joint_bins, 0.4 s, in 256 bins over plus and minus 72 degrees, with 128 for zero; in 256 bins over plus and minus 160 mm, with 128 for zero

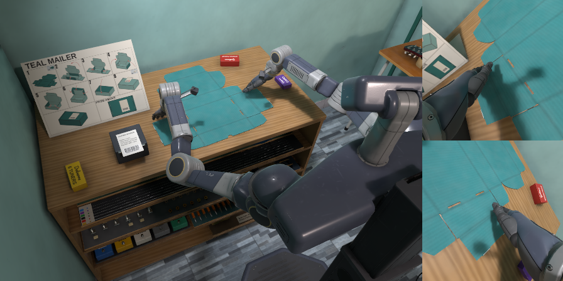R joints 9 81 -62 27 64 -75 -11, 691 -150 855, -28 -13 -95, 86 40 -31, 27, tips 56 104 74, 26 141 100, 5 150 106, -17 145 97, -40 122 85. L joints 26 73 -53 43 48 -82 12, 666 279 855, -31 -3 -95, -95 -6 31, 28, tips 55 -104 74, 27 -141 100, 4 -154 102, -18 -145 97, -40 -123 85. Torso joints 499. Base. Camera -250 533 1839, 60 -28 -75, -41 -91 1

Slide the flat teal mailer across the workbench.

128 129 124 127 132 129 128 74 128 128 128 128 128 128 128 129 126 128 128 128 128 128 128 127 128 128 127 128 129 127 74 128 128 128 128 128 128 128 128 128 128 128 128 128 128 128 128 128 128 128
